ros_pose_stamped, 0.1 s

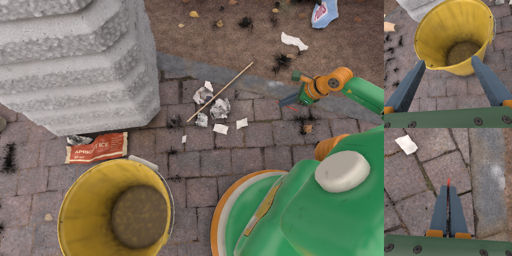R 226 -409 89, 38 7 -92, 18 -98 0, 3. L 256 327 365, 67 -39 -63, -67 -68 -29, 80. Camera 227 98 846, 25 -27 -93, -79 -62 -4
right_pose: {position: {x: 0.2262, y: -0.4095, z: 0.0894}, orientation: {x: -0.977, y: -0.088, z: -0.195, w: 0.019}}
right_gripper: {position: 0.0027}
left_pose: {position: {x: 0.2559, y: 0.3273, z: 0.3649}, orientation: {x: 0.810, y: -0.400, z: 0.428, w: 0.031}}
left_gripper: {position: 0.0800}

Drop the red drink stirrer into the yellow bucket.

right_pose: {position: {x: 0.2374, y: -0.3840, z: 0.1285}, orientation: {x: -0.973, y: -0.113, z: -0.199, w: 0.027}}
right_gripper: {position: 0.0000}
left_pose: {position: {x: 0.2557, y: 0.3275, z: 0.3648}, orientation: {x: 0.810, y: -0.400, z: 0.428, w: 0.032}}
